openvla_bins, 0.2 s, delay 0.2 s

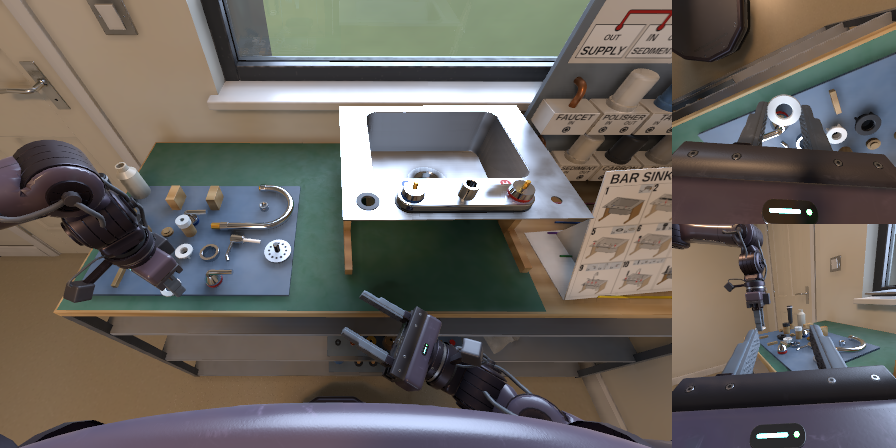R 37 147 464, -86 -49 12, 47 -70 53, 57. L -325 119 565, -1 60 80, -87 -39 29, 37. Base. Head 0 53. Camera 644, 0 -60 -80

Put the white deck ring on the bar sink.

128 128 128 128 128 128 133 161 117 115 128 128 128 61 128 128 128 128 128
